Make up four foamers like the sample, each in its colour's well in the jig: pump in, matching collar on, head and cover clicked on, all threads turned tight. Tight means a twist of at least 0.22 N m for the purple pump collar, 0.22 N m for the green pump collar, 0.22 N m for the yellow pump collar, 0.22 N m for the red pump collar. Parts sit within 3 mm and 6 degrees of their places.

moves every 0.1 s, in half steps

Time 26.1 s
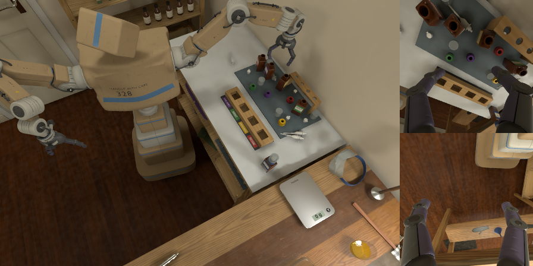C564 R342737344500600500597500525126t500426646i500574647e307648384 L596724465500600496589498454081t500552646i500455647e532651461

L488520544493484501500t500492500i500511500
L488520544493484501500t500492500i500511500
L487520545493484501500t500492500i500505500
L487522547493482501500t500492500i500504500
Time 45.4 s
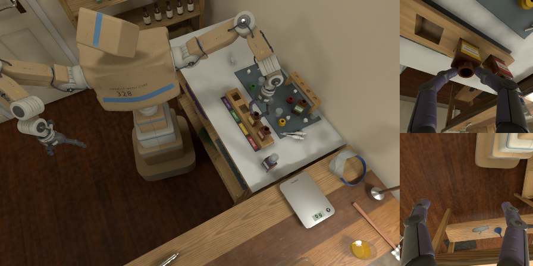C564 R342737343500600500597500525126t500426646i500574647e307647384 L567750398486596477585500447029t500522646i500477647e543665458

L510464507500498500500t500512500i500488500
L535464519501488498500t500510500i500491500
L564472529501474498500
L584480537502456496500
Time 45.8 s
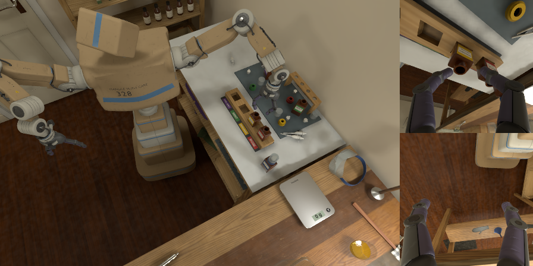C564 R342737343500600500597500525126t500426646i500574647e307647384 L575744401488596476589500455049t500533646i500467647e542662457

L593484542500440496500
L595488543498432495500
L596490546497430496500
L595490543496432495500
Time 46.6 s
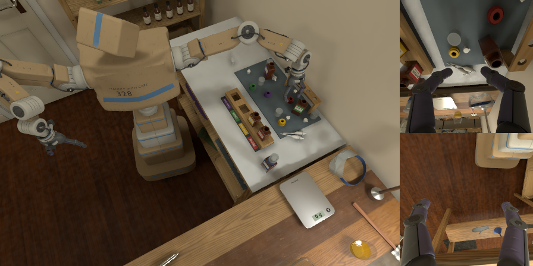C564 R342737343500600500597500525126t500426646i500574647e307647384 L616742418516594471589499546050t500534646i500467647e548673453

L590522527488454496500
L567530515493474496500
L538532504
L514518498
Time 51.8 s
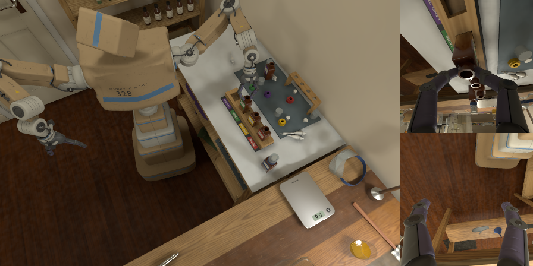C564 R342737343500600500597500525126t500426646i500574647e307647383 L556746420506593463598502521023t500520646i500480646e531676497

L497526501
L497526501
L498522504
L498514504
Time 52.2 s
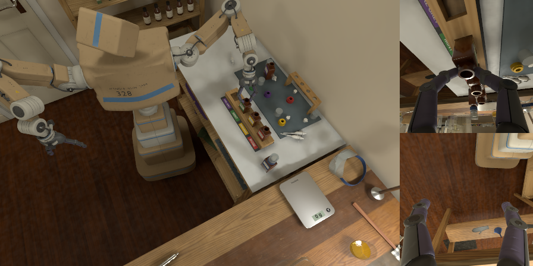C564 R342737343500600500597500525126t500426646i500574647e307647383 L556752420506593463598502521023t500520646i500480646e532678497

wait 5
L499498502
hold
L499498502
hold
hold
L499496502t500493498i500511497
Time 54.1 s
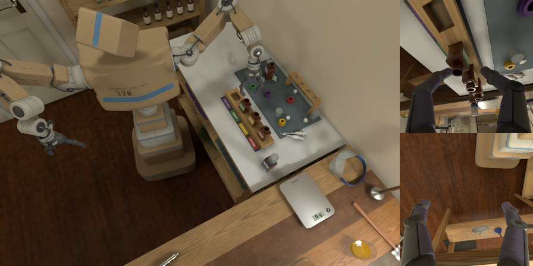C564 R342737344500600500597500525126t500426646i500574647e307647383 L562745429504593464600499509050t500534646i500467647e528675499

L554490582516562490500
L557494584516572490500
L556494586515574492500
L555496585513574493500
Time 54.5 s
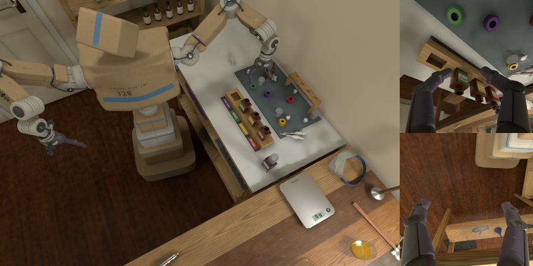C564 R342737343500600500597500525126t500426646i500574647e307647383 L574745447493597475592496460050t500534646i500467647e529666492

L556496586510576494500
L556498586508576497500
L555498585507574499500
L556500586504574500500
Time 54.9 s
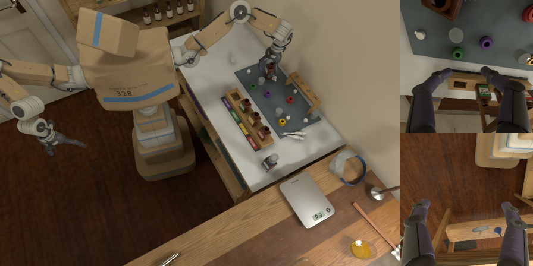C564 R342737343500600500597500525126t500426646i500574647e307647383 L586745464483598486558498418050t500534646i500467647e537662475

L556500586504574502500
L556502586503566504500
L553506584501556503500
L538514565501534503500
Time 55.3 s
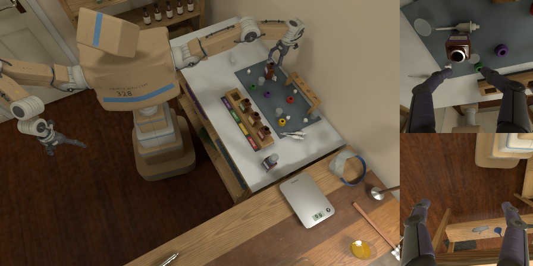C564 R342737343500600500597500525126t500426646i500574647e307647383 L597746482476597496517500402050t500534646i500467647e548676464

L522518541500514500500
L509512518
L502502505
hold
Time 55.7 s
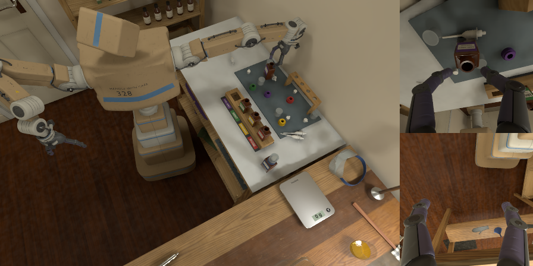C564 R342737343500600500597500525126t500426646i500574647e307648383 L599749485476597497515500401050t500534646i500467647e550686466

hold
L497508501500498500500t500495500i500505500
L497518501500496500500
L497520501t500495500i500505500
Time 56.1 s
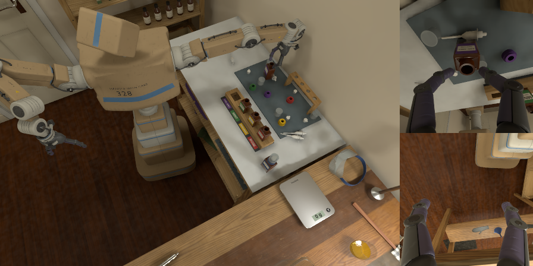C564 R342737344500600500597500525126t500426646i500574647e307647383 L599751485476597496516500401042t500529646i500471647e550687466

L497516501t500495500i500506500
Lt500495500i500506500
Lt500495500i500506500
Lt500495500i500506500
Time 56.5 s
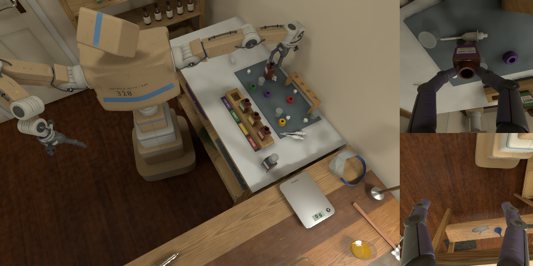C564 R342737343500600500597500525126t500426646i500574647e307647383 L599753485476597496516500401030t500524646i500477647e550688466

Lt500495500i500506500
Lt500499500i500502500
L497494501t500495498i500508497
L497472501t500490496i500516494
L494444499t500485494i500522491
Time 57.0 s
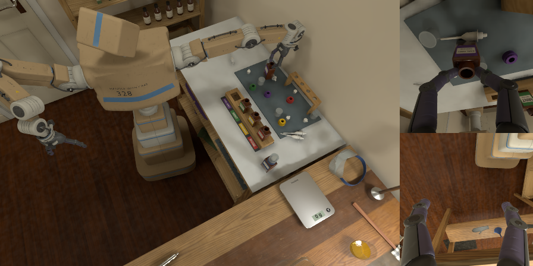C564 R342737344500600500597500525126t500426646i500574647e307647383 L599751485476597496517500401025t500522646i500480647e550687466

L482418491t500486495i500521492
L468406479500496500500t500486495
L450416462498492499500
L434438449498488499500
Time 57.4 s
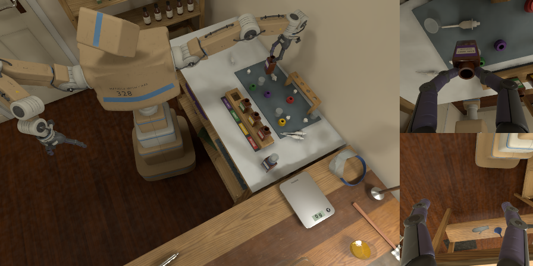C564 R342737343500600500597500525126t500426646i500574647e307647383 L594735480477597495519500402024t500521645i500480646e545670463

L418464437500486500500
L408486429501484503500
L402502424501484503500e434440544
L400514420499484502500e440466570
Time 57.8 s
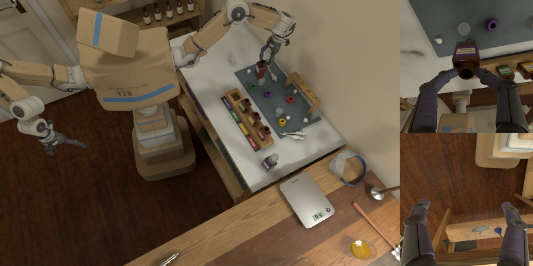C564 R342737343500600500597500525126t500426646i500574647e307647383 L576731466478597493530500405024t500521645i500480646e531651466

L396522418499482502500e453496590
L396524418499482502500e473528599
L400526420499484502500e491544586
L410528426499486502500
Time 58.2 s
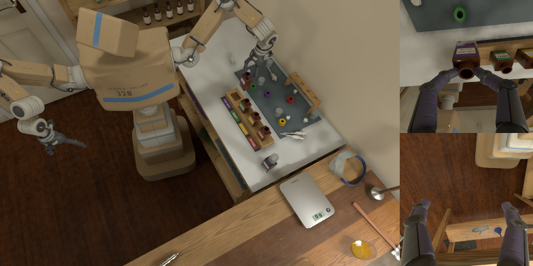C564 R342737344500600500597500525126t500426646i500574647e307647383 L555737450479597491541500409024t500521645i500480646e524654485

L433530442499490502500
L457528462
L480518483
L492506494497500501500
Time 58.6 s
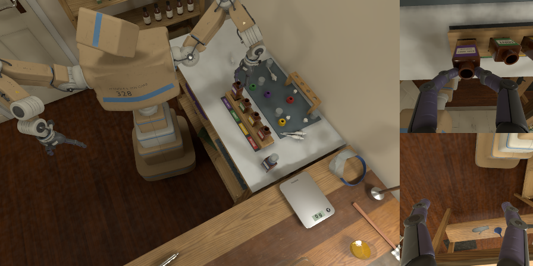C564 R342737343500600500597500525126t500426646i500574647e307647383 L546742441479597490545501411024t500521645i500480646e525659490

hold
L497496501
hold
L500500500502502501500
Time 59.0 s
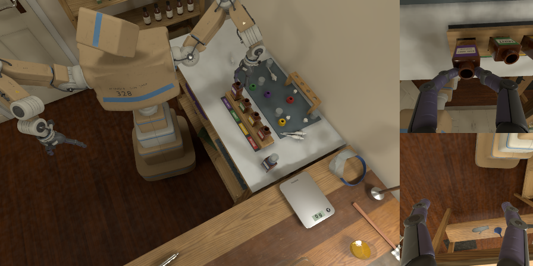C564 R342737343500600500597500525126t500426646i500574647e307647383 L546742441479597489545500411024t500521645i500480646e525659490

L502504501502506501500
L502512501
L499520502
L499526502500500500500
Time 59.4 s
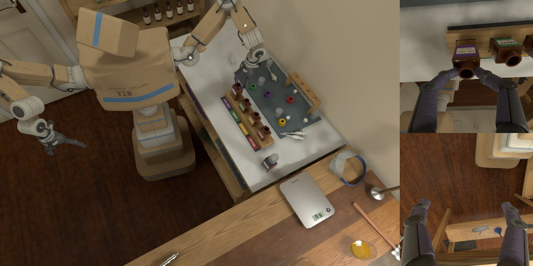C564 R342737343500600500597500525126t500426646i500574647e307647383 L546745441478597491542501409024t500521645i500480646e527660489

L499528502
L499524502
L497518501
L497510501
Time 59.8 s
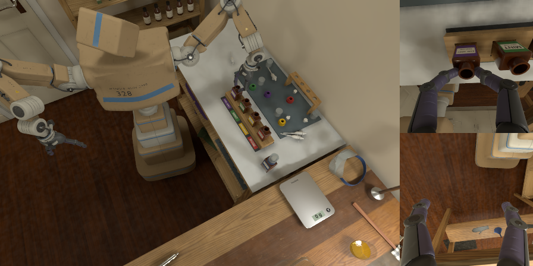C564 R342737343500600500597500525126t500426646i500574647e307647383 L546751441478597491542501409024t500521645i500480646e530663489

hold
hold
hold
L499494502t500493498i500511496
L499492502t500499500i500501500
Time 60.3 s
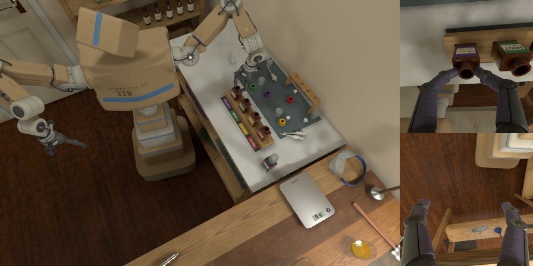C564 R342737343500600500597500525126t500426646i500574647e307647383 L546751441478597491542501409025t500521646i500480647e530663489

Lt500502500i500498500
L496490503t500504500i500496500
L497472505t500507500i500492500
L498454512502498501500t500506500
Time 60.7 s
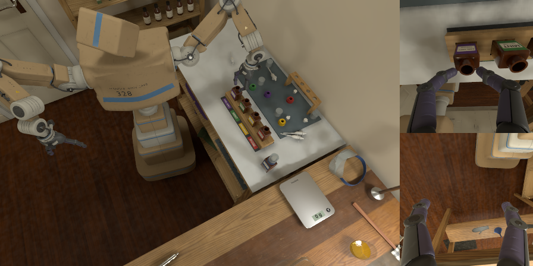C564 R342737343500600500597500525126t500426646i500574647e307647383 L546748441478597491543501410037t500527646i500474647e529662489

L501458541509492500500t500503500i500496500
L502474569518482500500t500501500
L504498590534466500500
L503516597548452496500
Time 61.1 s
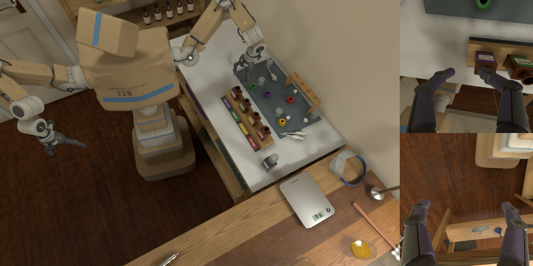C564 R342737344500600500597500525126t500426646i500574647e307647383 L547745456478598504558516420041t500529646i500472647e524656489

L505528598557446491500
L505534598557446487500e521488455
L504538595555446481500e525496457
L502542596556448475500e533504454
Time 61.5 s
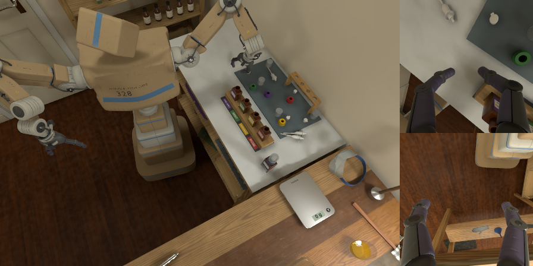C564 R342737343500600500597500525126t500426646i500574647e307647383 L548752477481592534585533459041t500529646i500472647e527654482

L500546595557450469500e542518454
L497548591553452467500e547534462
L495558592547458466500
L493562587538470470500
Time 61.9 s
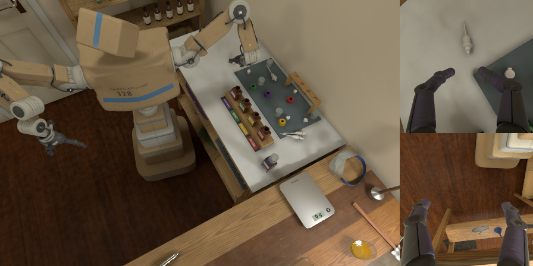C564 R342737343500600500597500525126t500426646i500574647e307648384 L548763496485579559598520499041t500529646i500472647e536661474

L492558571524484481500
L491546552509494491500
L493524526
L495506509
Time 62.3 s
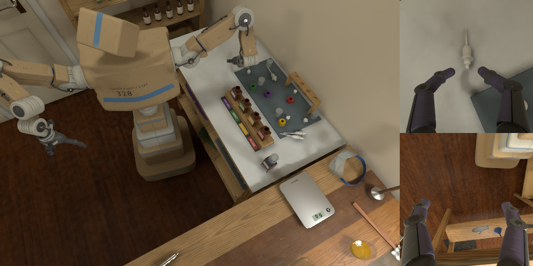C564 R342737344500600500597500525126t500426646i500574647e307648384 L547771505486576564599514505041t500529646i500472647e541668474

hold
hold
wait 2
L497508510t500495500i500505500
L497518519
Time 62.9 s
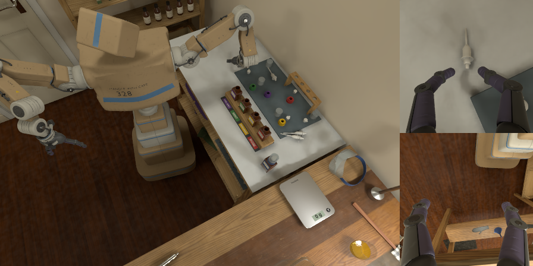C564 R342737343500600500597500525126t500426646i500574647e307648383 L547771506486576564599514505039t500528646i500472647e541669474

L494526524t500495500i500505500
L494526524t500495500i500505500
L493522521t500495500i500505500
L496516516t500495500i500505500
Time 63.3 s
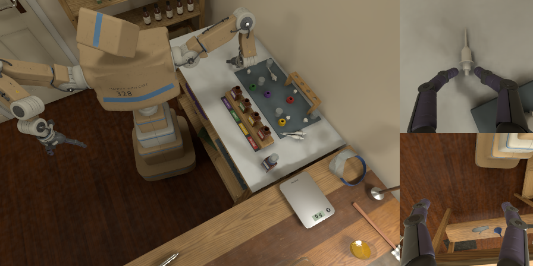C564 R342737344500600500597500525126t500426646i500574647e307648383 L547777510486576564599514505026t500521646i500479647e543673475

L497506510t500495500i500505500
Lt500495500i500505500
Lt500495500i500505500
L497498501t500495500i500506500
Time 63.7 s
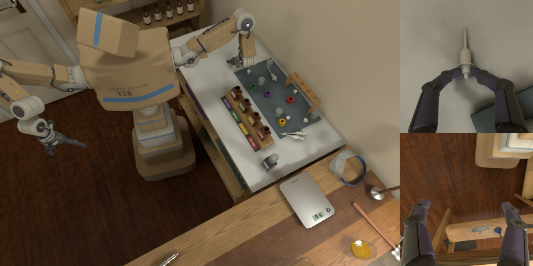C564 R342737343500600500597500525126t500426646i500574647e307648383 L546778511486576564599514505015t500515646i500484647e543673475

Lt500499500i500502499
Lt500497498i500508497
Lt500493496i500513494
L498494499t500489495i500516493
